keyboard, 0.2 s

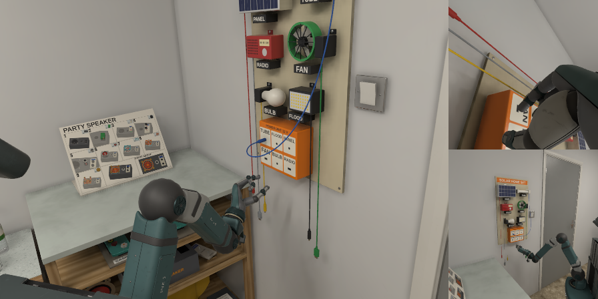R 83 529 1046, 88 -27 39, -48 -44 76, 20, tips 15 22 125, 15 71 125, 7 43 74. Base. Camera 1454, -3 36 93, 100 7 0

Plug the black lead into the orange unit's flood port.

> d22 f20 s15 k7 e1 j10 x1
